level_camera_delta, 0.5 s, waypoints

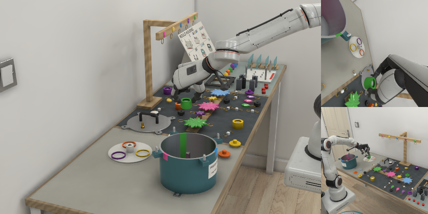R 85 609 1582, -2 82 57, -100 -1 -2, 22, tips 22 36 176, 22 95 178, 9 64 89, -15 60 80, -31 59 73. Base. Camera 790, -1 37 93, 100 3 0

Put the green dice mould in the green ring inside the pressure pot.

R487490292498480499485t501514498i502486497m500500500r500501500l501500500 B500500500
